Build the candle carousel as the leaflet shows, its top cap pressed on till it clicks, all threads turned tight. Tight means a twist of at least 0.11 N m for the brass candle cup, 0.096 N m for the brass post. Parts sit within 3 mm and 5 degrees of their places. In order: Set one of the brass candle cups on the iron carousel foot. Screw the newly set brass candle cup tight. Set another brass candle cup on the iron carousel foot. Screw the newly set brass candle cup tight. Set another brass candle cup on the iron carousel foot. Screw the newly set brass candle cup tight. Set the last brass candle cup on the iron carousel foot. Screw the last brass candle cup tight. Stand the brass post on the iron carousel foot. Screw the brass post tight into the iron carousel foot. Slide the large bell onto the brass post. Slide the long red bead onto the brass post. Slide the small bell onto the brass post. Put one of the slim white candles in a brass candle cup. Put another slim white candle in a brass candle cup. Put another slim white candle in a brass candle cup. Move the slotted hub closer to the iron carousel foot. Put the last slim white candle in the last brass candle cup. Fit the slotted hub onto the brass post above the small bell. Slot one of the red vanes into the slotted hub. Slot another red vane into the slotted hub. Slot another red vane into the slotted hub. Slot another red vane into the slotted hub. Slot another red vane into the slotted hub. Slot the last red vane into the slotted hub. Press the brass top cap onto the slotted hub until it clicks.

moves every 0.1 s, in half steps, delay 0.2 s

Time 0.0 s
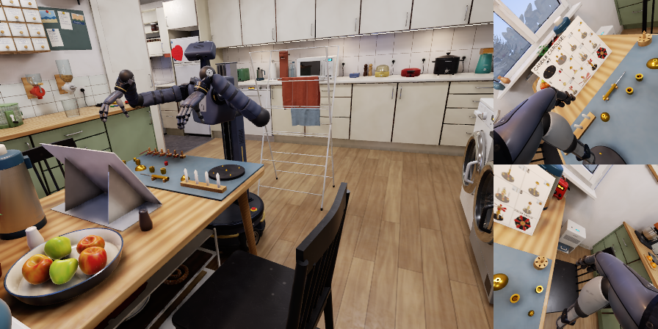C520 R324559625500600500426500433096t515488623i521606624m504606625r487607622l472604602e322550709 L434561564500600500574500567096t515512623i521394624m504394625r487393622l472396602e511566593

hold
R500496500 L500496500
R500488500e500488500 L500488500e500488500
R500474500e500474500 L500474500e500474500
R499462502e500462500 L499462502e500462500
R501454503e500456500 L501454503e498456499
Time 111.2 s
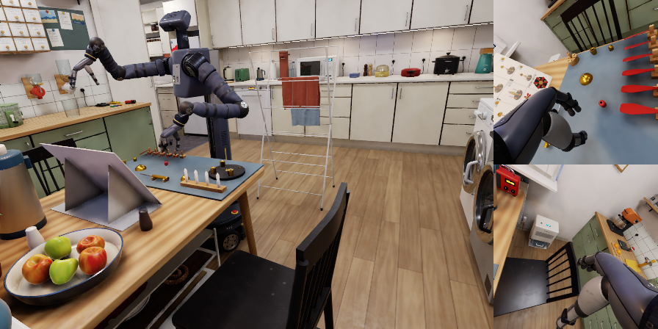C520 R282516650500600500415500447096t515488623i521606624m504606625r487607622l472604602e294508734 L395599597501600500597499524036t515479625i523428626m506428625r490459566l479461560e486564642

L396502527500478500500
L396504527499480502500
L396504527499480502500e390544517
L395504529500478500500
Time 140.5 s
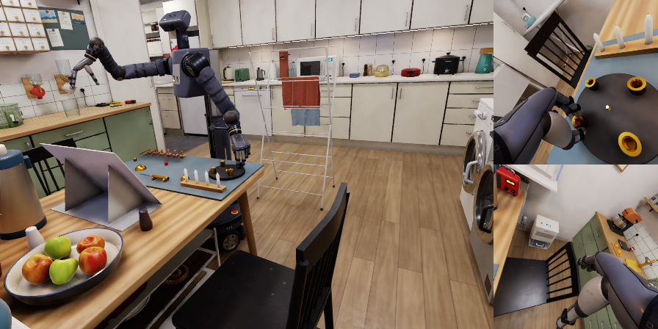C520 R282517650500600500415500447096t515488623i521606624m504606625r487607622l472604602e294508734 L483614569501600500484500599017t515472624i525440626m505441625r490459561l479460555e480571673

L503500504501602503500t500489497i497512496r500499497l500499498
L503500504501598503500e557442447
L504500505502602501500
L504500505502610501500r500499498l500499498
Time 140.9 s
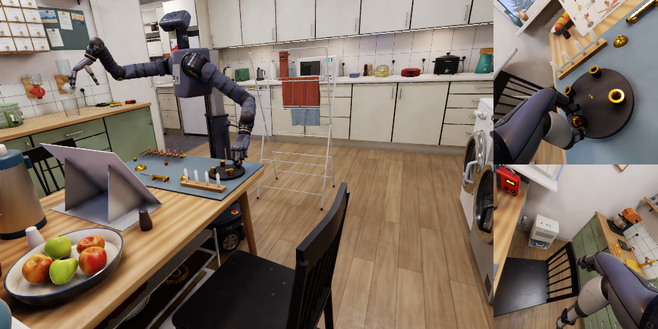C520 R282517650500600500415500447096t515488623i521606624m504606625r487607622l472604602e294508734 L482614569501600500548500588017t515472624i524439626m505440626r490459558l479459553e496557669

L504500505502616501500
L505500503502618501500
L505498503502594501500
L505498503502548501500
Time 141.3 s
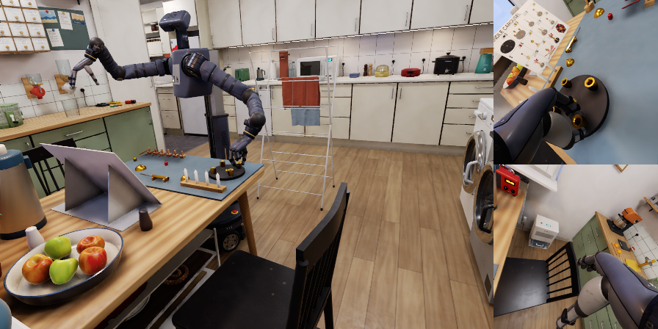C520 R282517650500600500415500447096t515488623i521606624m504606625r487607622l472604602e294508734 L482614569500600499597500526017t516472624i524439626m505440626r490458556l478458551e501549651

Lt496489497m501505497r499499500
hold
Lt494489497i498514495m501505498
L501498503500500500500
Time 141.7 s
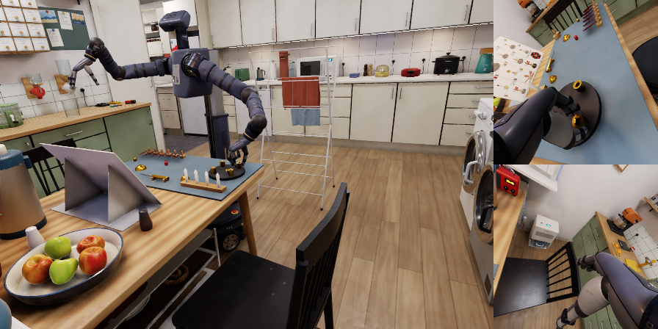C520 R282517650500600500415500447096t515488623i521606624m504606625r487607622l472604602e294508734 L482614569499600499600501494018t518472624i524438627m506441625r490457556l478458551e500546639

hold
hold
hold
L499498502500500500500t494488497i498512496m500504498
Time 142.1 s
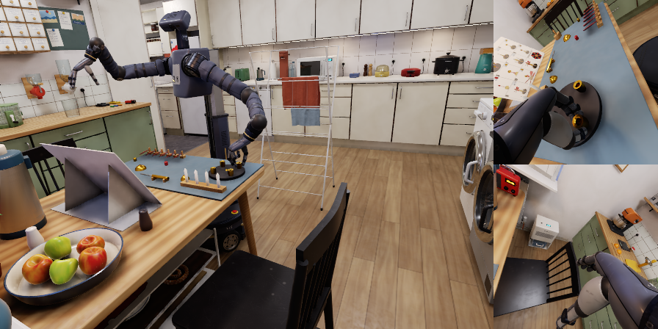C520 R282517650500600500415500447096t515488623i521606624m504606625r487607622l472604602e294508734 L482614569498600498600502495018t517473624i524439626m506442625r490457556l478458551e500547639

L501498503
Lt499489497m500502499
hold
Lt501492498i498508497
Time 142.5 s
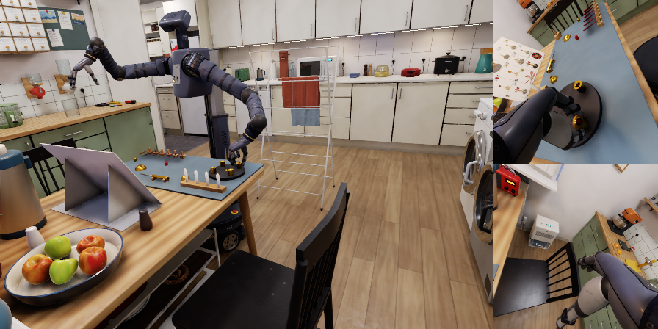C520 R282517650500600500415500447096t515488623i521606624m504606625r487607622l472604602e294508734 L481614569498600498600502495016t512472624i524440626m506443625r490457556l478458551e500547640

L507498504504496497500t500498500i499502500m500501500
L509500505505494496500t500501500i500499500m500499500
L508500507t500503500i500498500m500498500
L506494506t500504500i500498499m500497499
L503472504t500505500i500496499m500496499
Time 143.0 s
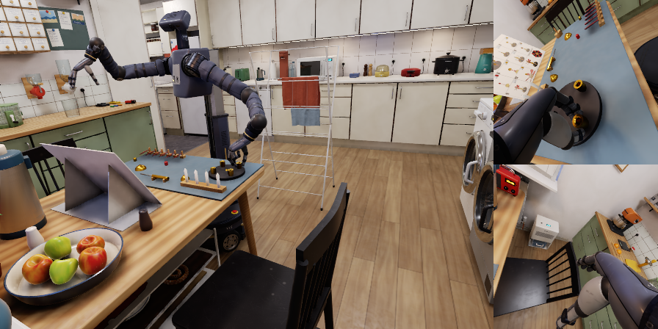C520 R282517650500600500415500447096t515488623i521606624m504606625r487607622l472604602e294508734 L482614569499600499600500497019t512473624i524437627m506441626r490457556l478458551e500547640

L492450502500496500500t501504500i500493499m500492499r500501502l500501502
L461440497496488500500t502501500m500492499r501503504l500501503e501510528
L430448493491478500500t502498500i499497500m500495500r500502506l501502506e492528539
L407466490486468497500i499500500r500501504l500501504
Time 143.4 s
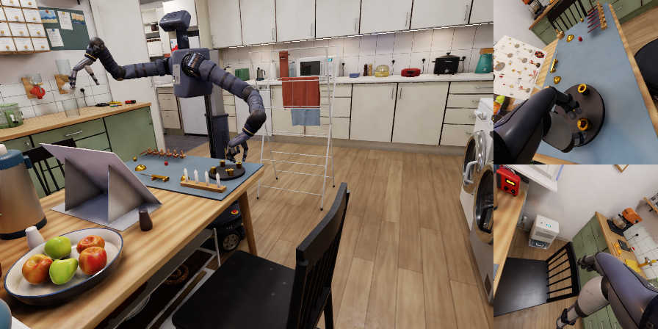C520 R282516650500600500415500447096t515488623i521606624m504606625r487607622l472604602e294508734 L481607569500600499600500499031t512478624i524431626m506433625r490458557l478459552e502545641

L398484489484462496500l500500502
L392492488483462497500t501499501i500501500r500500502l500500502
L392496488483464497500r500500502
L392500488482464495500t501500500m500501500r500500502
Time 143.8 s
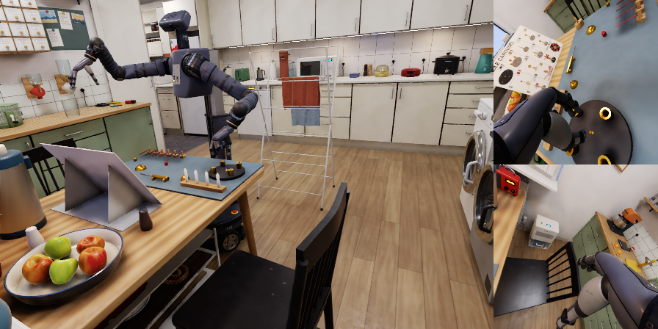C520 R282517650500600500415500447096t515488623i521606624m504606625r487607622l472604602e294508734 L461601567504599489597499523031t514476624i523430626m506430625r490460562l478460556e500551650

L390502487483464493500r500500502l501500502e458548502
L390500487483464493500r500500502e451550489
L390500487483464493500
L391504486484464491500l500501501
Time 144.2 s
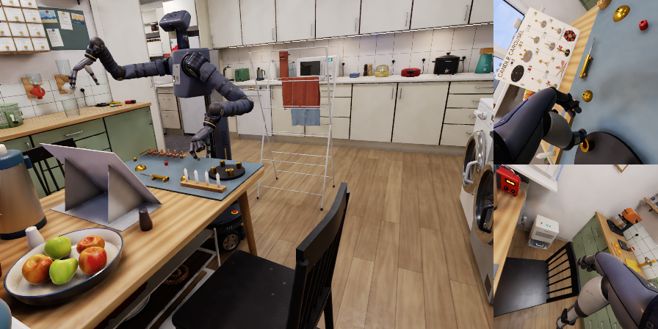C520 R282516650500600500415500447096t515488623i521606624m504606625r487607622l472604602e294508734 L438600564512597479588499547030t515476624i524431626m506431625r490460565l478460559e494559653

L391504486485464490500
L391504486486464488500
L393506486487464486500
L399510485488462484500
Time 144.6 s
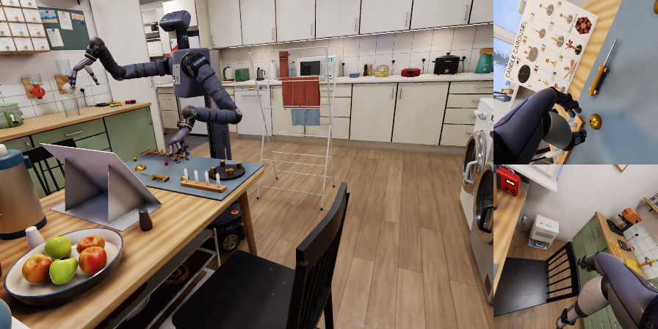C520 R282517650500600500415500447096t515488623i521606624m504606625r487607622l472604602e294508734 L413601561527593474570500571030t515476624i524431626m506431625r490460566l478461560e470576646

L408512485490462485500
L426516489492472489500
L445520492495486493500
L468528496497494496500
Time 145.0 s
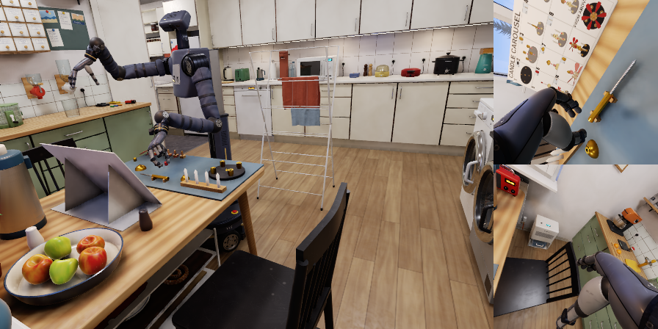C520 R282517650500600500415500447096t515488623i521606624m504606625r487607622l472604602e294508734 L395603559541588476551500586030t515476624i524431626m506431625r490460566l478461560e449582642

L483532497
L493522501
hold
hold
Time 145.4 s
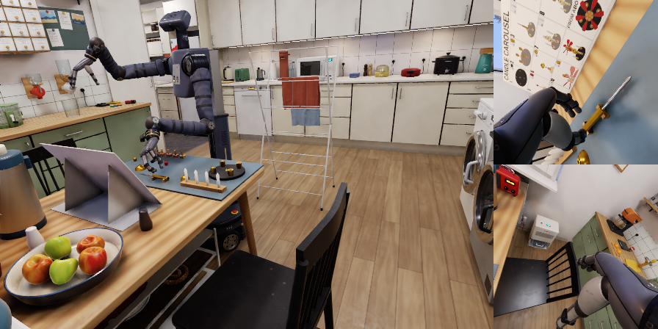C520 R282517650500600500415500447096t515488623i521606624m504606625r487607622l472604602e294508734 L389609558544587477547499588030t515476624i524431626m506431625r490460566l478461560e439583641

hold
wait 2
L503500499
hold
hold
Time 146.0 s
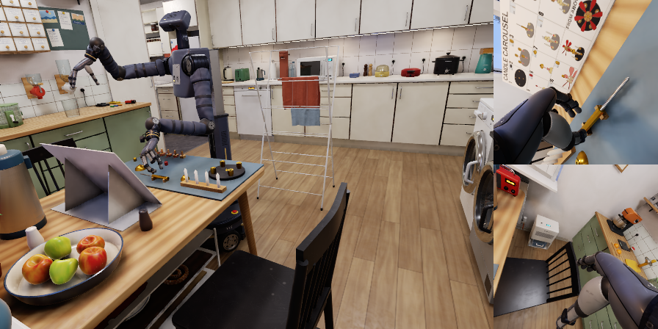C520 R282517650500600500415500447096t515488623i521606624m504606625r487607622l472604602e294508734 L389609558544587476548500588030t515476624i524431626m506431625r490460566l478461560e439583641

L500502500
L500516500
L498530499500498500500
L498538499
L500536500t500497500i500505500m500503500
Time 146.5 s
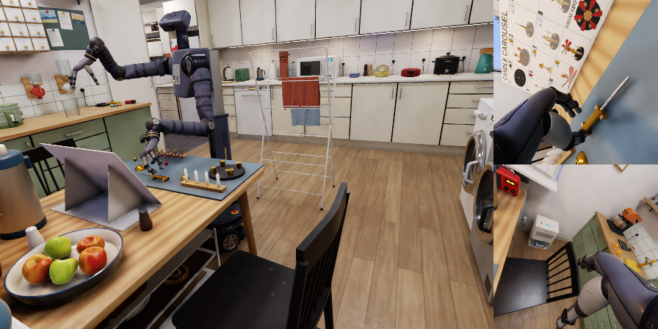C520 R282517650500600500415500447096t515488623i521606624m504606625r487607622l472604602e294508734 L389610558544587476548500588030t515476624i524431626m506431625r490460566l478461560e439583642

L500524500t500496500i500506500m500504500
L500512500t500496500i500506500m500504500
Lt500496500i500506500m500504500
Lt500496500i500506500m500504500
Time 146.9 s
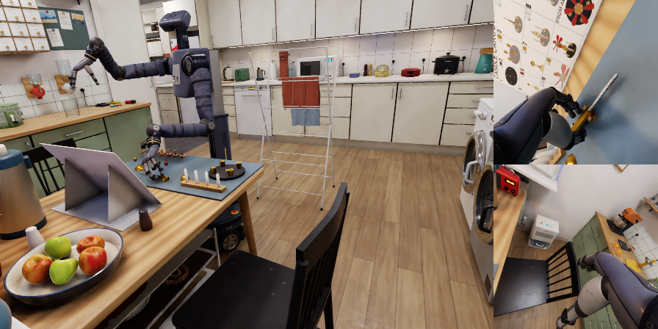C520 R282517650500600500415500447096t515488623i521606624m504606625r487607622l472604602e294508734 L388617558544587477547500588025t515474624i524434626m506433625r490460566l478461560e439584643

Li500506499m500504500
Lt500496500i500506499m500504500
Lt500496500i500501499m500504500
Lt500501500m500504500
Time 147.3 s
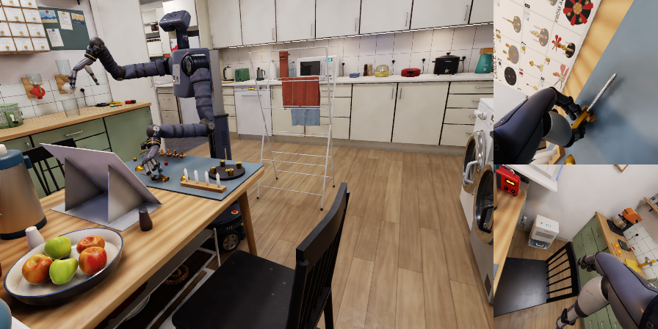C520 R282517650500600500415500447096t515488623i521606624m504606625r487607622l472604602e294508734 L388618558544587477547500588015t515469624i524441626m506438625r490460566l478461560e439584643

Lm500502500
Lt501489497i499507498m500504498r500500499l501499499
Lt502478493i498512497m500509496r500500497l501500497
Lt503471488i497515494m499512493l501500497
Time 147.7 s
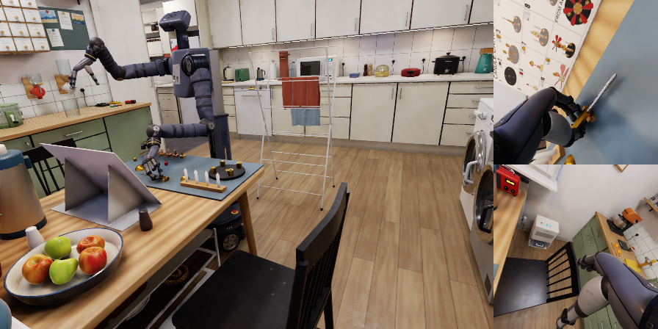C520 R282517650500600500415500447096t515488623i521606624m504606625r487607622l472604602e294508734 L388618558544587477547500588014t515469624i524440625m506441626r490460566l478461560e439584643

Lt503473489i497515494r500500497l501500497
Lt503473489i496516494m499513494r500500497l501500497
L500498500m500511495
L504478500r500500497l500500498
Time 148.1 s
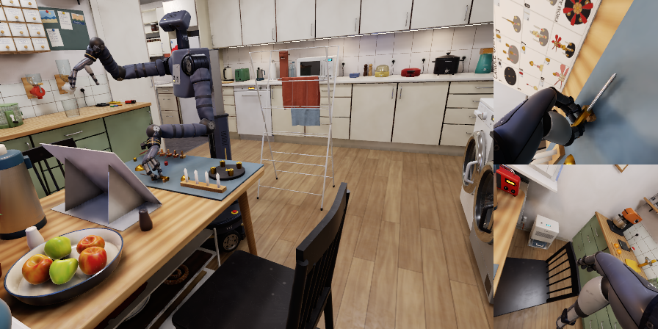C520 R282517650500600500415500447096t515488623i521606624m504606625r487607622l472604602e294508734 L388618558544587477547500588009t515466624i525442625m505443624r490460562l479461556e439584643

L512456502499498502500
L535448503505494512500r500499497l500500498
L555450503511488525500
L574456502515482538500
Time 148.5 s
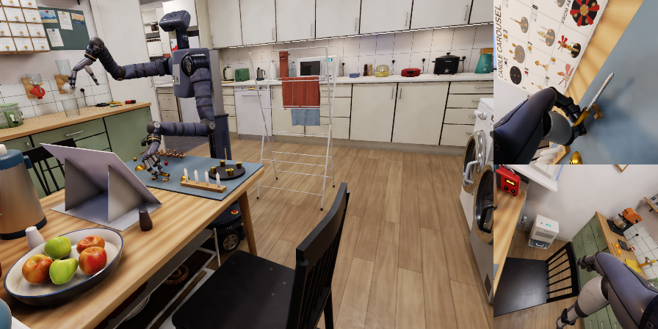C520 R282517650500600500415500447096t515488623i521606624m504606625r487607622l472604602e294508734 L390612558543587477546500589009t515466624i523441626m505443625r490460559l479461554e439584643

L584464501518476546500i498517493r500499498l500499499
L592468503518476551500
L597470506517476553500
L602474506515476552500r499498499l500499499e568488531
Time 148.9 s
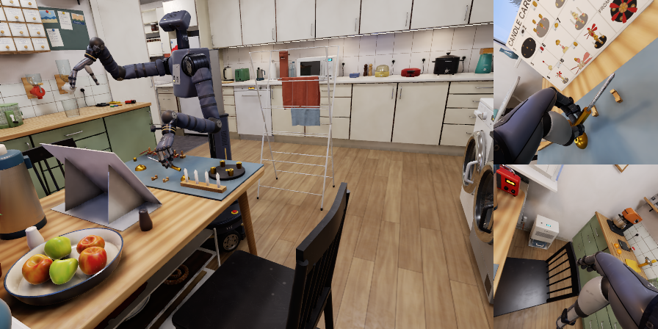C520 R282517650500600500415500447096t515488623i521606624m504606625r487607622l472604602e294508734 L405604559518598493533501594009t515466624i524442626m505443625r490459557l479460552e447583646

L602476506512476552500e571484533
L604476507508476552500
L604480510507476554500
L604482510504476555500
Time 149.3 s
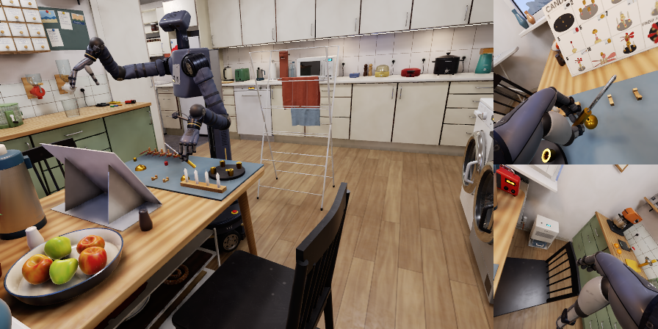C520 R282517650500600500415500447096t515488623i521606624m504606625r487607622l472604602e294508734 L425599560479598503516500599009t515466624i525442626m505443625r490457556l478459551e460581653

L603484512502474554500
L601488512498474554500
L594494511495476554500
L584498510494478552500
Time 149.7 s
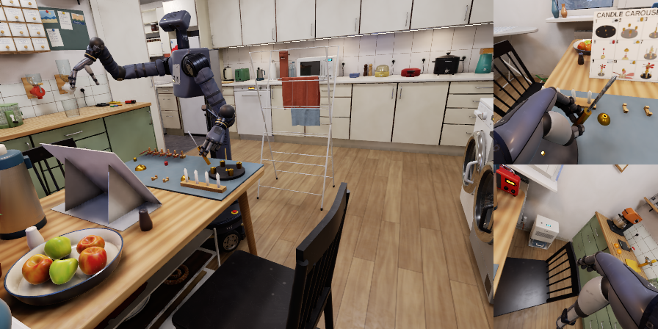C520 R282517650500600500415500447096t515488623i521606624m504606625r487607622l472604602e294508734 L446595562443582498497500600009t514466624i525443626m505443625r490457556l478459551e465580661

L569502508493478546500e482508504
L555506508494484536500
L544512506495490522500
L535520503497496510500
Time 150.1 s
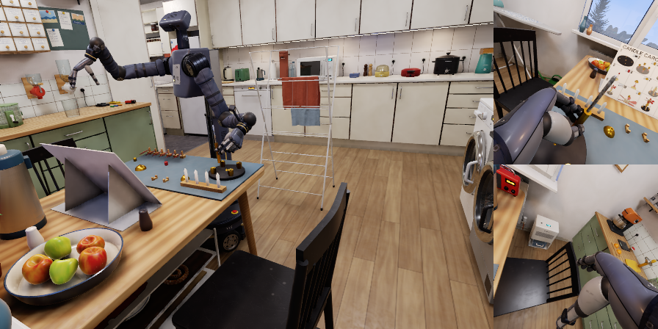C520 R282517650500600500415500447096t515488623i521606624m504606625r487607622l472604602e294508734 L462594563419556484481500598009t514466624i525443626m505442625r490457556l478459551e464580665

L522528501
L511520501
L502508501t505473488i495517492m500510495l500499500
hold
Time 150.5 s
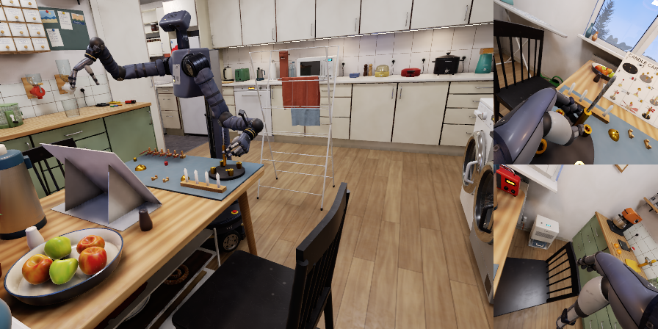C520 R282516650500600500415500447096t515488623i521606624m504606625r487607622l472604602e294508734 L469599563415550481478500598009t514466624i525443626m505442625r490457556l478459551e464580664

hold
hold
hold
L502506501505500496500
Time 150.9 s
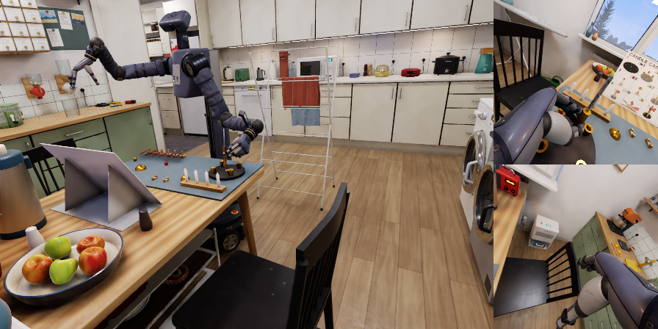C520 R282517650500600500415500447096t515488623i521606624m504606625r487607622l472604602e294508734 L469599563415550481478500598009t514466624i524442625m506443625r490457556l478458551e464580664

L502510501507500492500
L502510501508500490500
L502508501507500492500
hold
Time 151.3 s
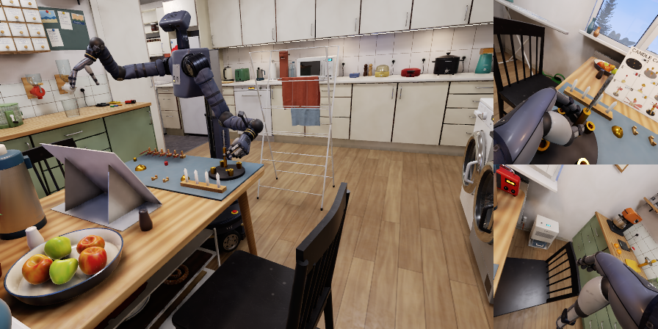C520 R282517650500600500415500447096t515488623i521606624m504606625r487607622l472604602e294508734 L469601564417553483478498598009t514466624i524442625m506443625r490457556l478458551e464580664

L500502500
L499506502
L499510502
L500512500
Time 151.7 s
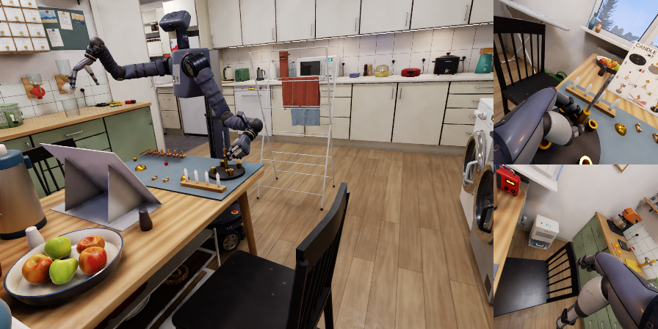C520 R282517650500600500415500447096t515488623i521606624m504606625r487607622l472604602e294508734 L469602564419556484478496598009t514466624i524442625m506443625r490457556l478458551e465580664

L500510500500502500500
L501504498500516500500
L502504497500530500500
L501504494500538500500
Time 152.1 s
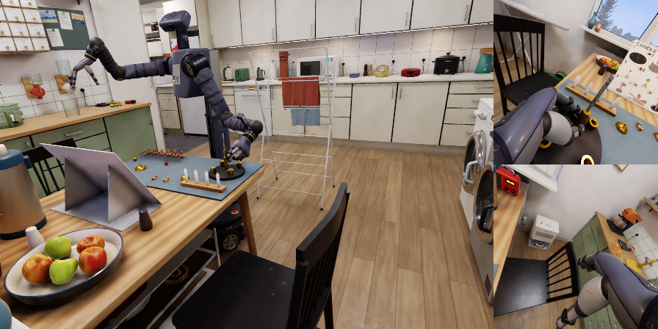C520 R282517651500600500415500447096t515488623i521606624m504606625r487607622l472604602e294508734 L469604564418556485480497598009t515466624i524442625m506442625r490457556l478458551e465580664

L501504494501540498500
L500504496501540498500
L498504495501540498500t505473489m500509496
L498504495501540498500
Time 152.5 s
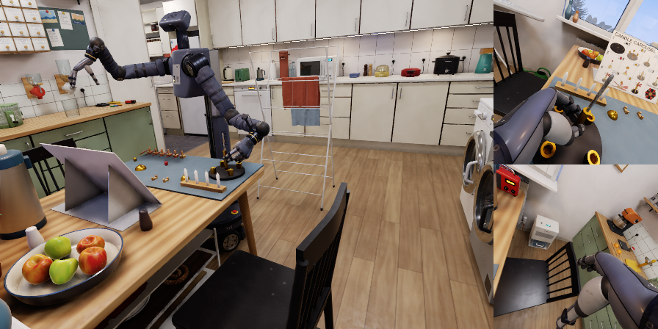C520 R282517651500600500415500447096t515488623i521606624m504606625r487607622l472604602e294508734 L469604563418556508507497600009t515466624i524442625m506442625r490457556l478458551e473575654

L498504495500540500500
L498504495502542501500
L497504496503538499500
L498502499501524498500
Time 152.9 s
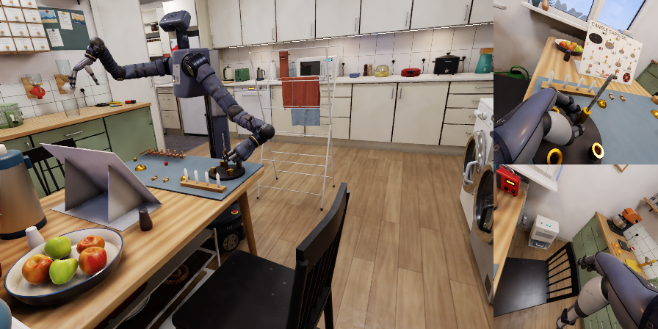C520 R282517651500600500415500447096t515488623i521606624m504606625r487607622l472604602e294508734 L469604563423556531536498593009t516466624i524442625m507442625r490457556l478458551e480568641

hold
hold
L500498500500500500500
hold
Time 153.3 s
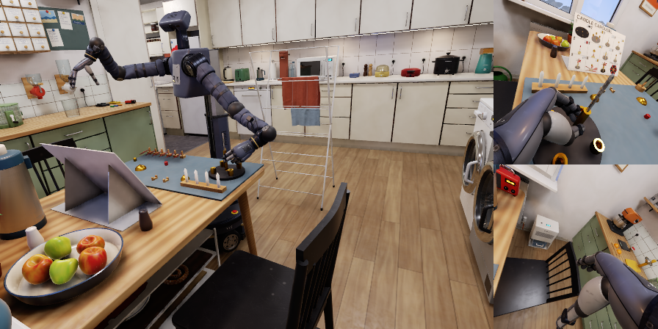C520 R282517650500600500415500447096t515488623i521606624m504606625r487607622l472604602e294508734 L469604563429556542549497587009t515466624i524442625m507442625r490457556l478458551e482563631

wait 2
L501502503500496500500t504477491i497516494m499508497
L503504504500492500500t502490497i499507498m500503499
Lt500501500i500499500m500499500
L501504503501496498500
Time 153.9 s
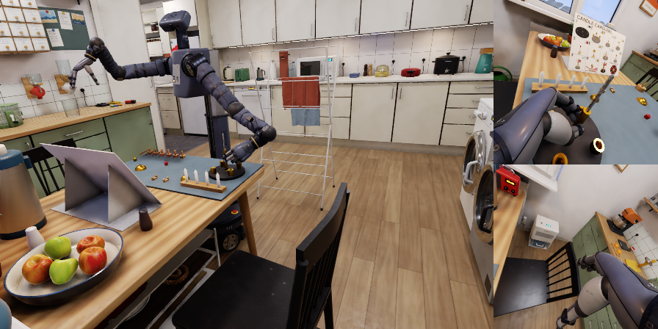C520 R282517650500600500415500447096t515488623i521606624m504606625r487607622l472604602e294508734 L469604563428556541548497588009t515466624i524442625m506442625r490457556l478458551e482563631

R500500500 L500500504498486495500t500502500i499499500m500499500
L499494506497474489500t500503500i499498500m500498500
L500490509494460483500t500506500i500494500m500494500r500501501l500501501
L500484509493450480500t500504500i500494499m500493500r500501502l500500503
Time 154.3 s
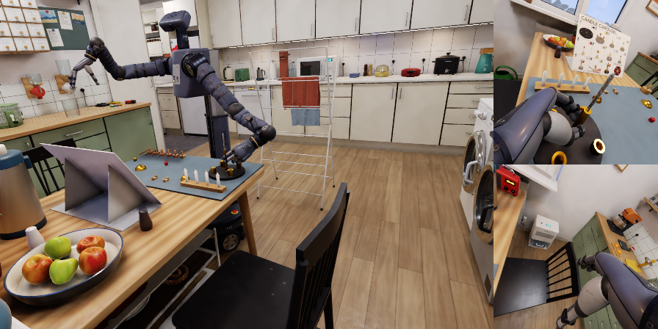C520 R282517650500600500415500447096t515488623i521606624m504606625r487607622l472604602e294508734 L469604563427557536542497591013t515468624i524440626m507440625r490457556l478458551e481565636

L498484508496444479500m500496500r500502506l500501504
L496484507496444477500i500499500r500501504l501502506
L494484506499444477500r500501507
L494484506501444478500l501500502e444526563
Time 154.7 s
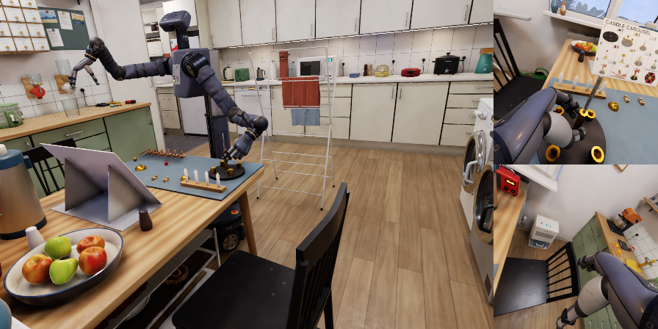C520 R282516651500600500415500447096t515488623i521606624m504606625r487607622l472604602e294508734 L469602563428569509509497600024t515473624i524434625m507434625r490458558l477459554e477574655

L493484505503444479500r500501503l501500502e436526545
L493484505505444478500r500500502e432526528
L494484503510444478500e429524509
L495486502512444479500e423524490
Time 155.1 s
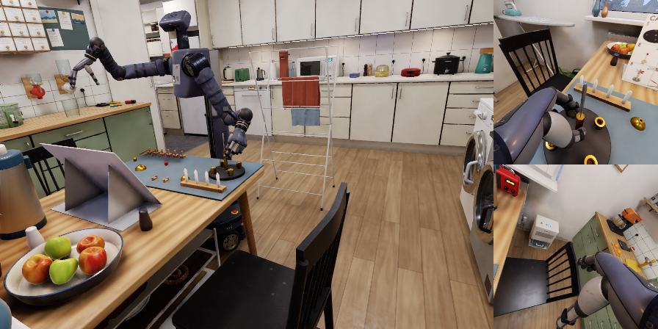C520 R282516651500600500415500447096t515488623i521606624m504606625r487607622l472604602e294508734 L469599564443580482467498594024t515473624i524434626m507434625r490460565l478460558e466579670

L496488500512448482500
L493490501513452484500
L496492500513462489500
L497494501511474492500t500497500i500505499m500504500
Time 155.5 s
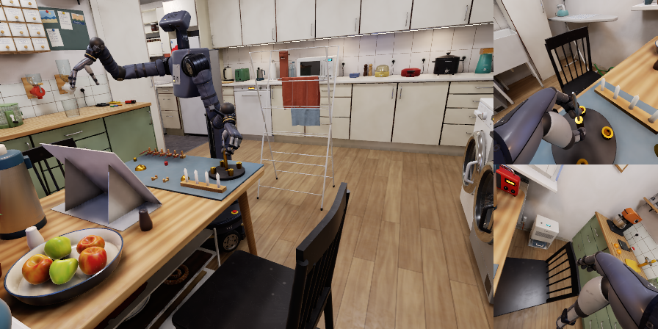C520 R282517651500600500415500447096t515488623i521606624m504606625r487607622l472604602e294508734 L468596564466589469433500574024t515473624i524434626m507434625r490459566l479461559e450584670

L500500500506486497500t500496500i500506499e492502486
L500506500i500505500m500505500e509498500
L500508500t500497500i500504500m500505500e513498505
Lt500501500i500504500m500505500
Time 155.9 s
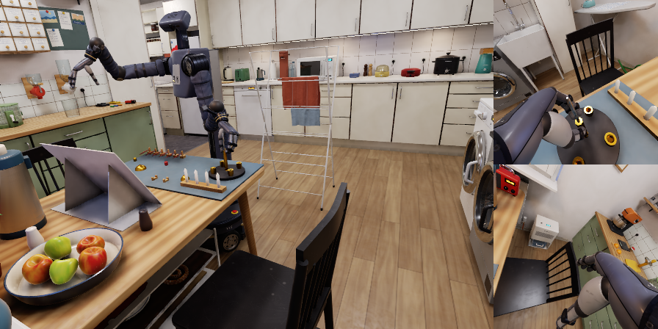C520 R282517650500600500415500447096t515488623i521606624m504606625r487607622l472604602e294508734 L468595564478592469419500558018t515470624i524438625m507437625r490459566l479461559e442586665

Li500505500m500505500
Li500504500m500505500
Li500499500m500505500
Lt500496499i499502499m500501499r500500499
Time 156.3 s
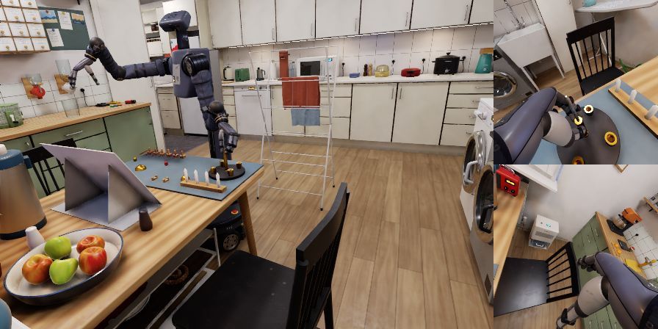C520 R282517651500600500415500447096t515488623i521606624m504606625r487607622l472604602e294508734 L468596564478592469418500558013t515470624i524442625m507443625r490459566l479461559e444585665

L500500500501508498500t501489497i499505498m499503497r500500497l500500498
L501500498501544498500t501487497i499506498m499504497
L503500495500582500500t501490497r500500497l501500497
L506500494499604502500t501489497i498506498m500507497r500500497
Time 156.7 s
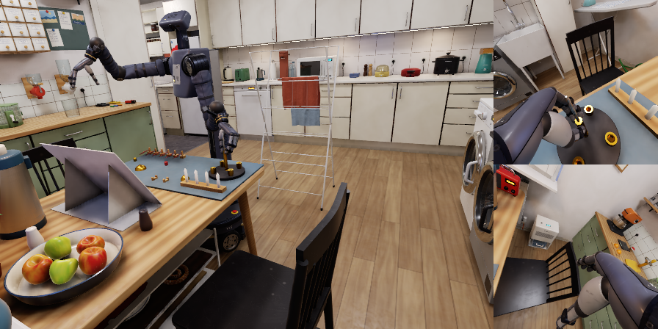C520 R282517651500600500415500447096t515488623i521606624m504606625r487607622l472604602e294508734 L468596564478593470420500560010t515469624i524444625m507444625r490459565l479461559e445585665

L506500494499610502500t501487496i498507497l501499498e645440491
L501500494500612500500t501486496i498508497m500508496r500500497l500500498e624434461
L499500493500616500500t500486496l500500498
L498500495502618501500r500499497l500500498e577436406
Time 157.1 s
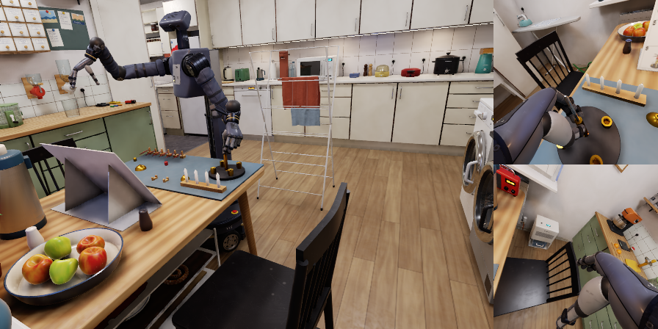C520 R282516651500600500415500447096t515488623i521606624m504606625r487607622l472604602e294508734 L468596563464593491475500597009t516468624i524443625m506444625r490460562l479460556e472577667

L497500496501618503500r500499497l500499498
L496500495499618502500
L495500497500618500500
L492498498500616500500t500487496i498509497m499509496r500499499l500499499
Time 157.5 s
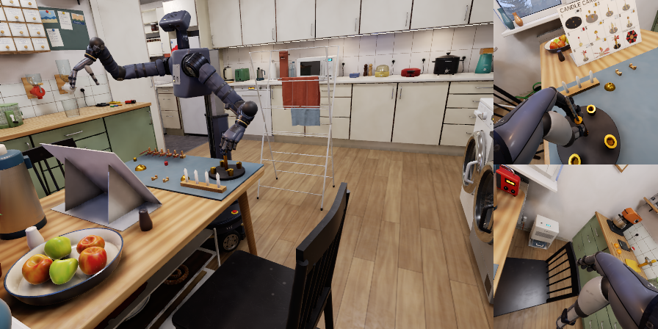C520 R282517650500600500415500447096t515488623i521606624m504606625r487607622l472604602e294508734 L468596563471593524565500576009t516467624i524443625m507443625r490459558l478459553e491560642

L493498501500616500500e504406377
L493498501500618500500e501384382
L494498503501616498500r500499499l500500499e483388390
L495500504501616498500e465402403
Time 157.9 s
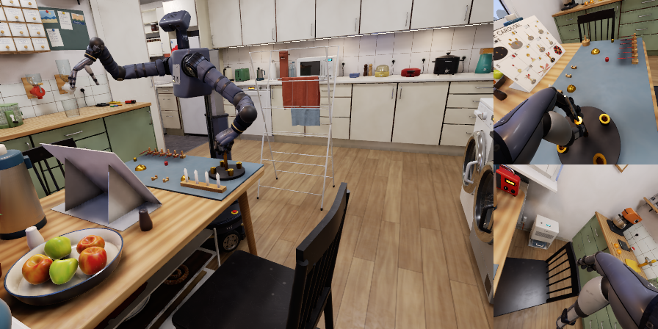C520 R282517650500600500415500447096t515488623i521606624m504606625r487607622l472604602e294508734 L467596563496593537599500511009t515467624i523444625m507444625r490458557l478458552e491547622

L495500504500616500500e459410418
L499498506500616500500e464428441
L501500507500614500500t501488496i499508497m499508497
L502500505500580500500t501495499i499504499m500504499
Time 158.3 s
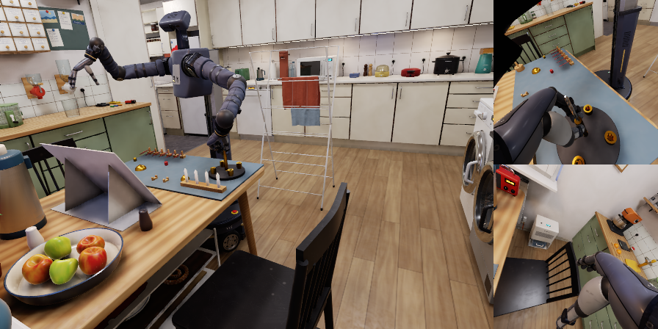C520 R282517651500600500415500447096t515488623i521606624m504606625r487607622l472604602e294508734 L467596563525593527573500432009t515467624i523444625m507443625r490457556l478458551e485525601

L502500501500530500500t501501500i500499500m500500499
L504500497500468500500t501502500i500498500m500498500e500506500
L504500493500418500500t501503500i500497500m500497500
L504502493500390500500t501504500i500496500m500497500
